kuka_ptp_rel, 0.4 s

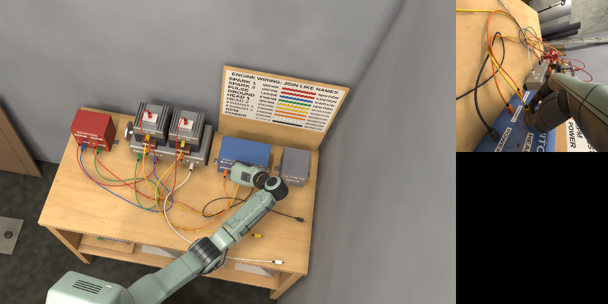R joints 29 46 54 53 -95 -135, 770 -176 106, 64 11 -76, -17 98 -1, 4, tips 21 41 148, 22 74 150, 8 54 76, -13 52 67. Torso joints 588. Base. Camera 36 -247 1746, 43 8 -90, 30 -95 6

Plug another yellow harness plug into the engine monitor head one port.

PTP_REL {A1 -0.01, A2 0.03, A3 -0.08, A4 -0.01, A5 0.03, A6 -0.03}
GRIP(8.7)
SET_thumb({thumb_x -0.6, thumb_y -2.5, thumb_z 0.4})
SET_index({index_x -1.0, index_y 0.1, index_z 0.0})
SET_middle({middle_x 0.0, middle_y -0.5, middle_z 8.9})
SET_ring({ring_x 0.1, ring_y -2.2, ring_z 9.6})
